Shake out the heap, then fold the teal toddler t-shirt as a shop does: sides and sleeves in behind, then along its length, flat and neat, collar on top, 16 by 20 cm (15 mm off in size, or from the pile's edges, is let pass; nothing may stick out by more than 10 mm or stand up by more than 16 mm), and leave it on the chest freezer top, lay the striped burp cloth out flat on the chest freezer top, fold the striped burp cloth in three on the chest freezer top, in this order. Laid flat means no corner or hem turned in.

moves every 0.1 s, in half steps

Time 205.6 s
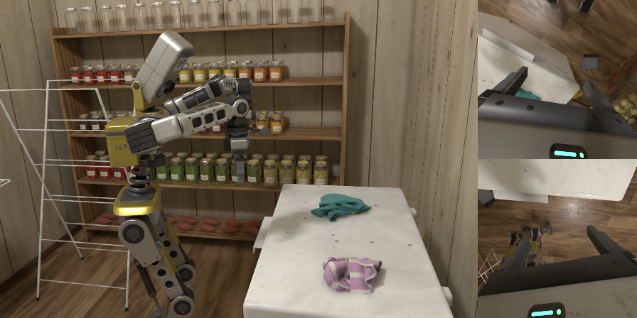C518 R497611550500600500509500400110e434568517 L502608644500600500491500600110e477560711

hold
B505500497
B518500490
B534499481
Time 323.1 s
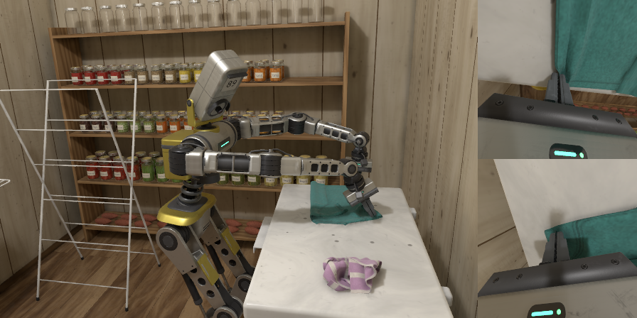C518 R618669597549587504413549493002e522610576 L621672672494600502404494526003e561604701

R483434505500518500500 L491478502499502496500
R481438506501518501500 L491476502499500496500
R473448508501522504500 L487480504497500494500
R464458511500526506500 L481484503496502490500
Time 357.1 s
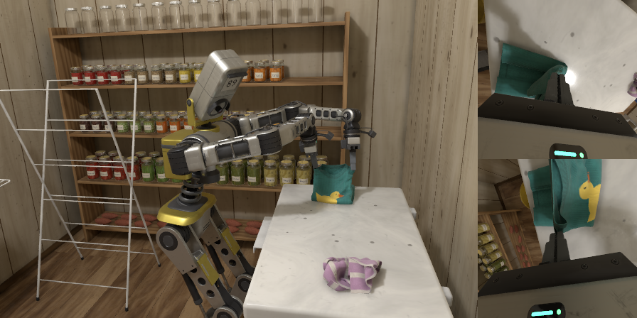C518 R574641655523595521486525404002e522592583 L610642642500596472487472405003e558593708

R493492474493500501500 L492492473499500499500
R494494476493500501500 L493496477499500499500
R498510489 L496510490
R500528503 L500526503
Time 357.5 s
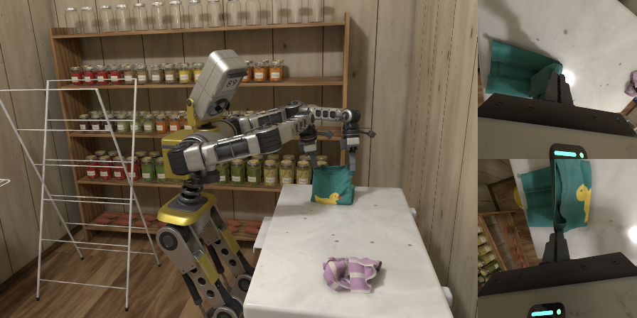C518 R573639650522596517486520403002e521590581 L608641638501596472487472405003e559593706

R501526507 L504522507
L501510504
hold
hold
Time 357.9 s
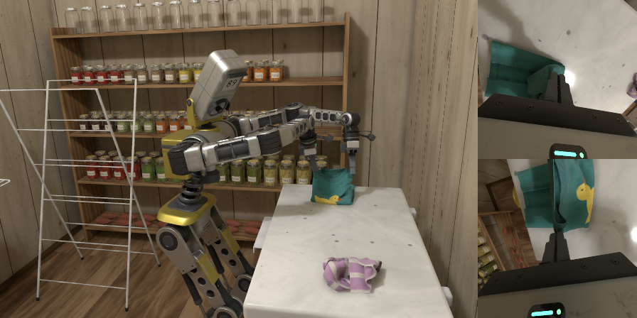C518 R573643651522596517486520403002e522592581 L609645639501596472487472405003e559595707

hold
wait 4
R501504510503498500500 L502502509
R503506519506498500500 L505506517
R504508523507500499500 L506508522
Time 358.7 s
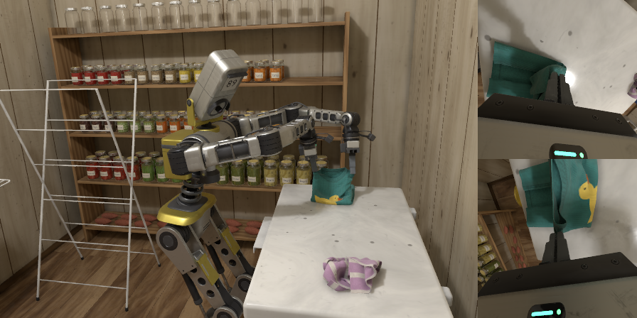C518 R573644653522596519486522403002e522593582 L609645641501596472487472405003e558595708

R506508522507500499500 L506508522501500501500
R507508520507500499500 L506506522501502501500
R507510523507500499500 L507508523
R506512524509500498500 L507510523500500503500
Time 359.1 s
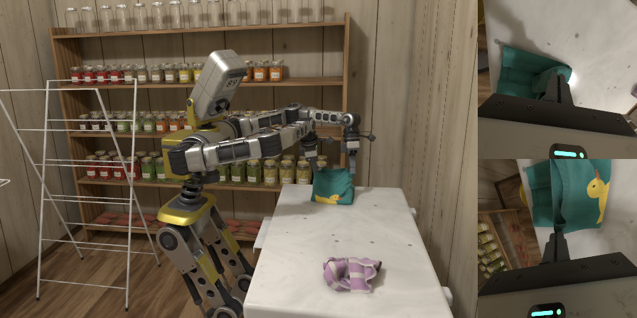C518 R575646658522595524486527405002e522595585 L611647645500596472486472405003e558596710

R507516523509500498500 L509514525
R507518523509500498500 L507516523500500503500
R507518523509500498500 L507516523
R503510516 L503510516
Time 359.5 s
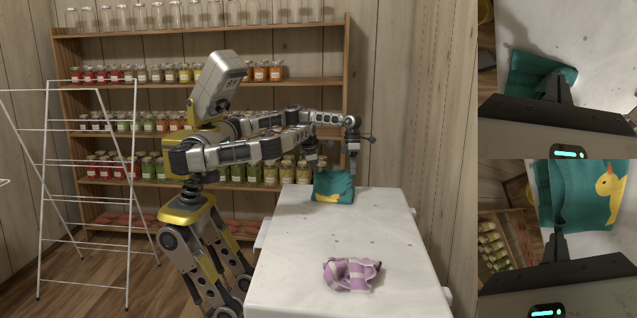C518 R576650663524592530487533407002e522599587 L612650650498596472486472405003e558598711

R503504506
L500500500
hold
hold
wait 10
